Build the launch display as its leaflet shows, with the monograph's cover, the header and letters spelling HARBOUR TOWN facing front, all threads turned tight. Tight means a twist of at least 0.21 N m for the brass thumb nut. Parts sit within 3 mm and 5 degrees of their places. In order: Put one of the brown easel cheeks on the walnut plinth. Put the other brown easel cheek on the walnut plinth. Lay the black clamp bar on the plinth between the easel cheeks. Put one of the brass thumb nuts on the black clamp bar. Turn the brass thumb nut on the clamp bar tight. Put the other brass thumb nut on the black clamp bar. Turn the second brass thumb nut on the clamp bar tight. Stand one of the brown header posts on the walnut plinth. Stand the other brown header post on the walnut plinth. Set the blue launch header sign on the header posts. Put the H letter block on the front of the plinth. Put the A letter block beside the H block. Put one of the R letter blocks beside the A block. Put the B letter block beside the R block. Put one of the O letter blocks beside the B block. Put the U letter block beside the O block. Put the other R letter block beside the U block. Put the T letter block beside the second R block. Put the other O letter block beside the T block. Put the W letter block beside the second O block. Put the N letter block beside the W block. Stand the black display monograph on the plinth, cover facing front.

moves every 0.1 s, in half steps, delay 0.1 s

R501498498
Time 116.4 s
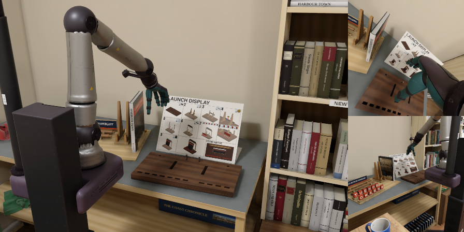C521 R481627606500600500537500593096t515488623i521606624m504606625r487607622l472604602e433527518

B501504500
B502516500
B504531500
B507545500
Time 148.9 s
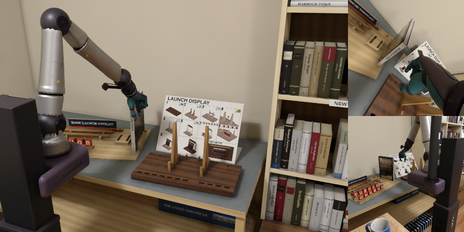C521 R457642621513599496525501597022t515521624i515573625m506543574r490540566l479539559e403529550

R384548547503496504500
R389550547501496503500
R396550546500496504500
R396548546500496504500
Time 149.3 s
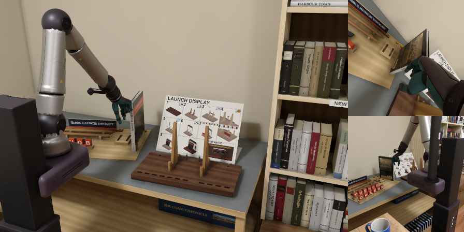C521 R438650629511599497523501597022t515521624i515573625m506543574r490540566l479539560e403530553

R394548549502496505500
R390546554503496504500e541528553
R388546557503496504500
R386544561502496505500
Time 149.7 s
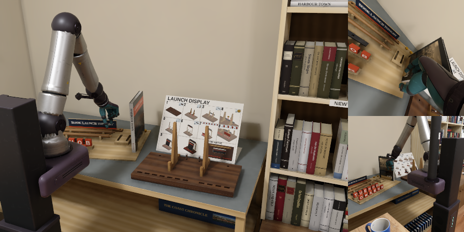C521 R420659638509600497521501598022t515521624i515573625m506543574r490540566l479539560e408534560

R385542560502496505500
R386538563502496505500
R386536563503494504500e480544575
R388534566502494505500
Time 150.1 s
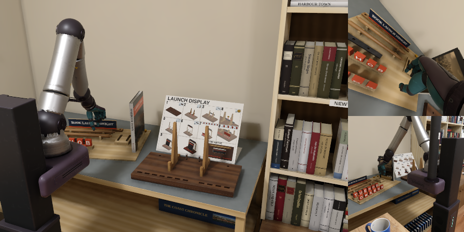C521 R400666649506600498519501598022t515521624i515573625m506543574r490540566l479539560e408540573

R388532566502496505500
R389530569502496505500
R389530569502496505500
R391534570502496505500
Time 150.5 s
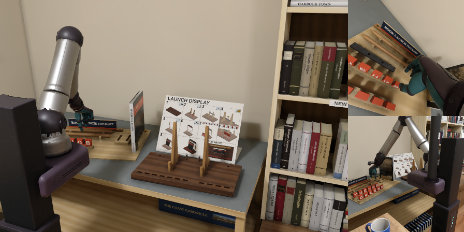C521 R381672661503600499516501599022t515521624i515573625m506543574r490540566l479539560e402548585

R395542567502496505500
R404554561
R421566549503498504500
R444570533
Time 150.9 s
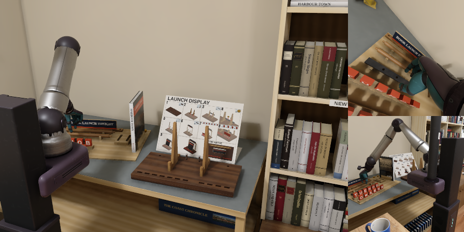C521 R363680672501600499514501599022t515521624i515573625m506543574r490540566l479539560e395559596

R472566517
R490546506
R498524499
hold
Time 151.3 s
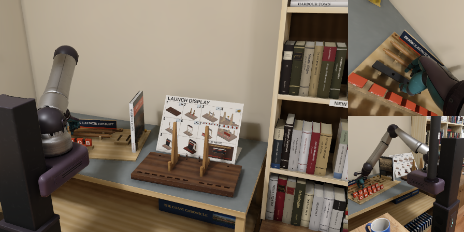C521 R358690675500600499513500599022t515521624i515573625m506543574r490540566l479539560e391569603

hold
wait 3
R504498497
hold
R504498497
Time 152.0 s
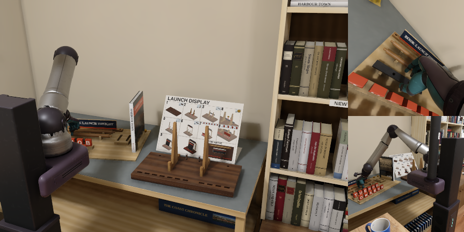C521 R358691675500600500513500599022t515521624i515573625m506543574r490540566l479539560e390570603

hold
hold
R502512496t500504500i500496500
R502522496502498501500
R502528496t500504500i500496500
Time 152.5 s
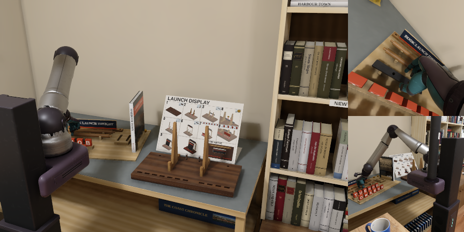C521 R358692675500600500513500599020t515523624i515571625m506543574r490540566l479539560e390570603

R501522498t500503500i500496500
R501514498t500503500i500496500
Rt500503500i500495500
Rt500503500i500495500
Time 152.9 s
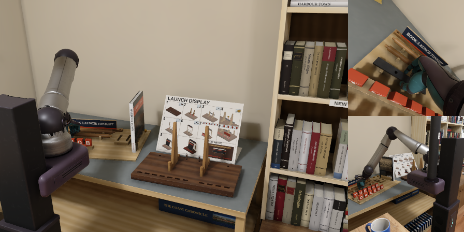C521 R358696675500600500512500599014t515527624i515567625m506543574r490540566l479539560e390573605

Rt500503500i500495500
Rt500499500i500495500
Rt501506499i501494498m500500499r500500499
Rt501514496i502487495m500500497r500500497l500500497
R502494496t502521494i503482493
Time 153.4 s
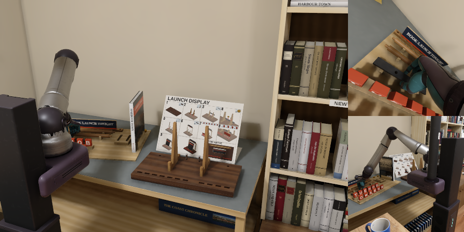C521 R358696675500600501512499599011t515527624i515563626m506544574r490540566l479539560e390573605

R502476496i503483494m500500497r500500497
R504450495t502520494i503482494m500500497r500500497l501500498
R512424488m500500497l501501498
R525408476500502500500m500500497r500500497l501501498
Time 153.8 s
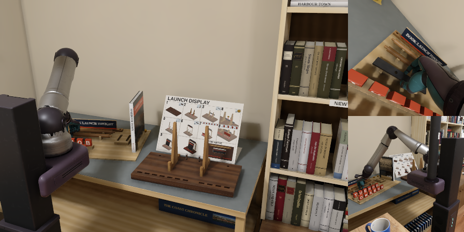C521 R358693675500600501512500599009t515529624i516562625m506544570r490540562l479539556e390571604

R547404458m500500497r500500497l500500498
R565408443
R581420428500502500500m500500497r500501497l500500498
R590430419
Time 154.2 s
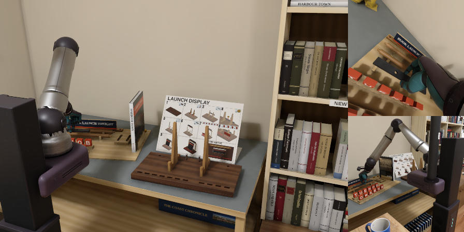C521 R365678670500600501513499599009t515529624i515562625m506544567r490540559l479540554e395557595

R594440414498504499500m500500497l500501498
R600446413
R601452411498504499500m500501498r499501499l500501499
R602456412e539446410
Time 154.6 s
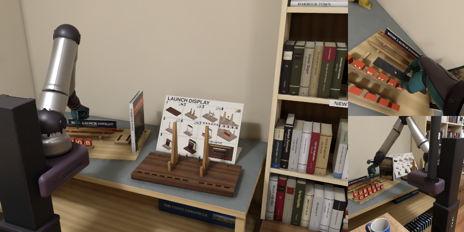C521 R380667657500600501515499599009t515529624i515562625m506544564r490541557l479541552e401544581

R606458413499504502500
R609458417
R612460423500504500500
R615462427
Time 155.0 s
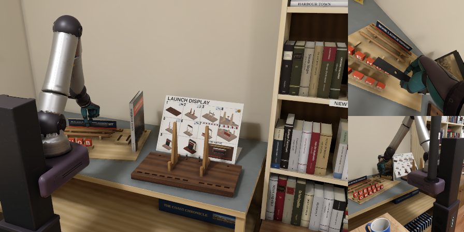C521 R398659643500600501517499599009t515529624i515562625m506545563r490542556l478541551e408536565

R621466434498504499500
R625468443
R628470455500504500500
R633472464500506500500
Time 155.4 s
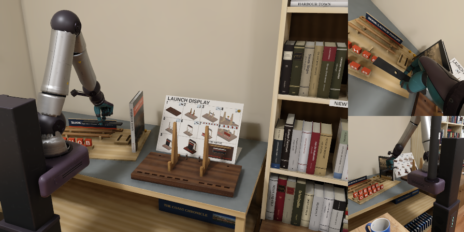C521 R418653632500600500519500598009t515529624i515562625m506545563r490542556l478541551e411531551

R637474479500506500500
R638478489500506500500r500501499l500501500
R639480493e526510510
R639478493500506500500e529512514
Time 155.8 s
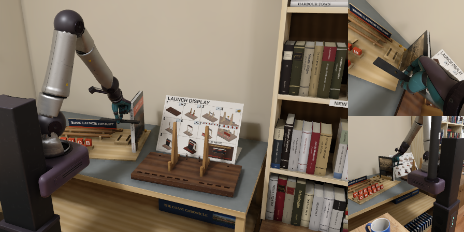C521 R440649628500600501522500598009t515529624i515562625m506545563r490542556l478541551e416531547

R636474490e529512514
R636470485501506498500
R635468478501506498500
R633466473
